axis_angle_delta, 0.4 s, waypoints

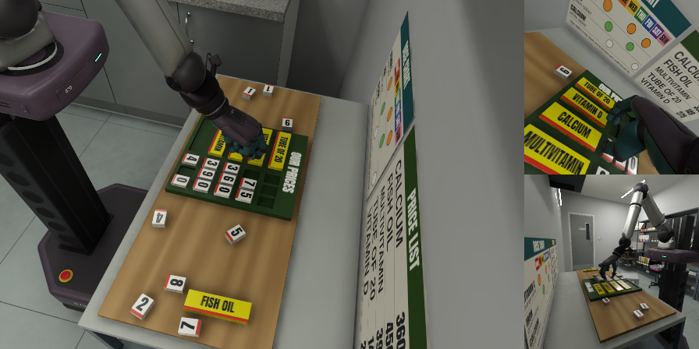R 521 11 69, 0 0 -100, 100 3 0, 33, tips 16 24 124, 23 72 125, 6 72 124, -10 40 65, -21 39 59. Base. Camera 642 -515 682, -8 61 -79, 97 22 7

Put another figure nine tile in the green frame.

position: 7.4 15.4 -0.6; rotation: 0.01 -0.01 1.00 5.7; gripper: 3.7; thumb: 0.0 -0.3 0.0; index: 0.0 0.0 0.0; middle: 0.1 0.1 0.1; ring: 0.0 0.0 0.1; little: 0.0 0.0 0.0
base: 0.0 0.0 0.0
